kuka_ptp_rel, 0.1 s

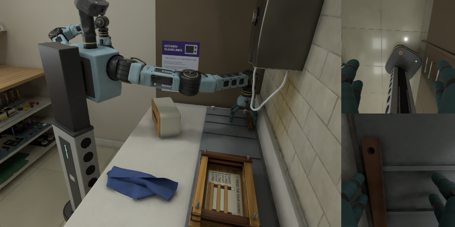R joints 70 67 -61 40 -103 91 35, 450 -652 31, 0 0 -100, -43 90 0, 100, tips 18 -58 131, 19 58 131, -19 58 131, -19 -58 131. L joints 128 75 -95 130 -62 107 -3, 322 260 222, 0 0 -100, 48 -88 0, 112, tips 19 66 131, 19 -66 131, -19 -66 131, -19 66 131. Torso joints 695. Base. Camera -579 -987 563, 71 55 -45, 62 -78 2

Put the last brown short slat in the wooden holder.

R: GRIP(86.3)
R: SET_thumb({thumb_x 0.0, thumb_y 5.5, thumb_z 0.0})
R: SET_index({index_x 0.0, index_y -6.0, index_z 0.0})
R: SET_middle({middle_x 0.0, middle_y -6.0, middle_z 0.0})
R: SET_ring({ring_x 0.0, ring_y 6.0, ring_z 0.0})
